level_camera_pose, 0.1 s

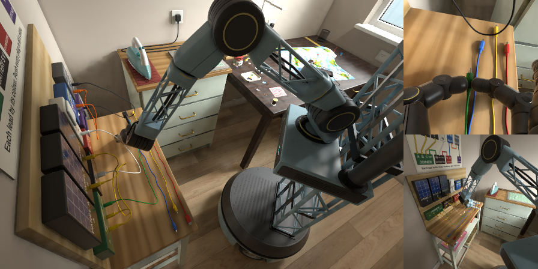R -268 734 632, -39 65 65, 83 -6 55, 3, tips 0 -16 158, 30 103 173, 0 10 160, -30 107 171. Base. Camera 1519, 8 75 66, 99 -10 0
R433683408461565565583494555003t500500500i500500500m500500500r500500500 B500500500

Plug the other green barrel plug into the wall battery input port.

R433684408461565565583494555000t500506496i500496502m500491495r500499500
